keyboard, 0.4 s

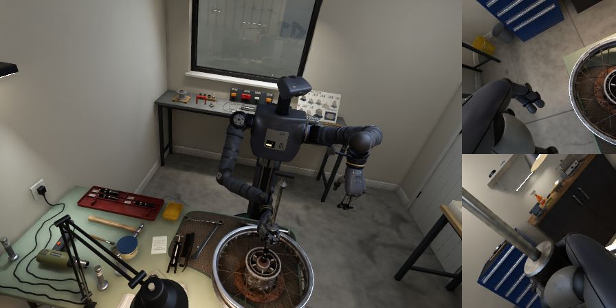R 279 827 688, 57 7 -82, -82 0 -57, 0, tips 18 46 118, 20 61 125, 5 42 119, -12 51 120, -24 72 110. L 475 616 726, -4 94 34, -10 -34 93, 57, tips 15 -10 124, 24 -83 125, 6 -82 126, -10 -40 66, -21 -39 60. Base. Camera 1157, 6 54 84, 99 -11 0

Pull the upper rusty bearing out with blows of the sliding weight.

R> z82 thumb -1 -43 4 index 1 30 -1 middle -1 44 4 ring 0 34 1 little -4 31 -7 B 0 0 -0.1
